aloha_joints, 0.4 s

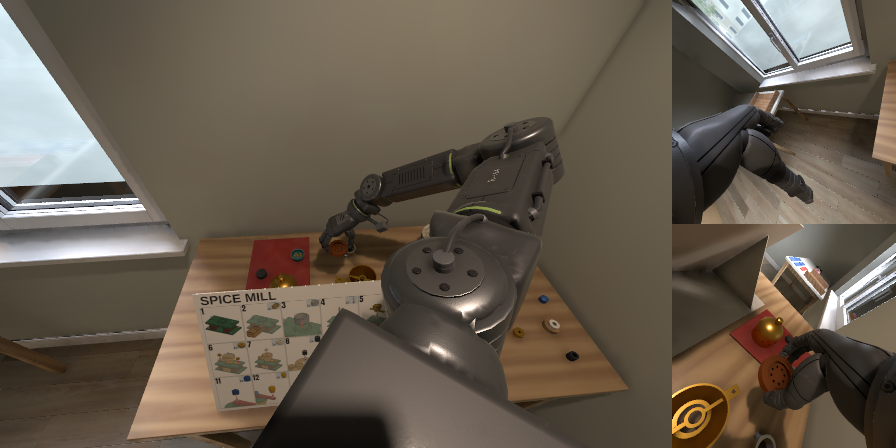R joints 75 101 -113 100 135 -32 -80, 332 -475 1012, 1 0 -100, 75 66 1, 47, tips 13 10 105, 20 70 106, 5 70 105, -8 36 47, -18 35 42. L joints -11 133 32 119 105 -57 54, 463 225 1388, 0 0 -100, -100 0 0, 81, tips 13 10 103, 18 -89 104, 3 -90 105, -11 -90 102, -24 -88 86. Torso joints 911. Base. Head -59 46. Camera 94 -71 1583, 36 -60 -72, -85 -52 0
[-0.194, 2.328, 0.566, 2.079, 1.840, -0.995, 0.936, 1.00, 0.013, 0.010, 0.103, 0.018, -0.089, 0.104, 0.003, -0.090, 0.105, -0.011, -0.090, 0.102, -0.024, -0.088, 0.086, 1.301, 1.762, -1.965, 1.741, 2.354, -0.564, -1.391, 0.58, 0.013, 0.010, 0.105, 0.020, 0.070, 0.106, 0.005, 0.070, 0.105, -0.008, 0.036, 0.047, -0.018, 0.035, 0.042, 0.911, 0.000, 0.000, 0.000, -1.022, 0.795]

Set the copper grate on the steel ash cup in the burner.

[-0.197, 2.330, 0.565, 2.077, 1.838, -0.993, 0.936, 1.00, 0.013, 0.010, 0.103, 0.018, -0.089, 0.104, 0.003, -0.090, 0.105, -0.011, -0.090, 0.102, -0.024, -0.088, 0.086, 1.364, 1.987, -2.083, 1.643, 2.520, -0.547, -1.463, 0.40, 0.014, 0.031, 0.101, 0.019, 0.059, 0.105, 0.005, 0.058, 0.103, -0.008, 0.035, 0.047, -0.018, 0.035, 0.042, 0.911, 0.000, 0.000, 0.000, -1.022, 0.795]
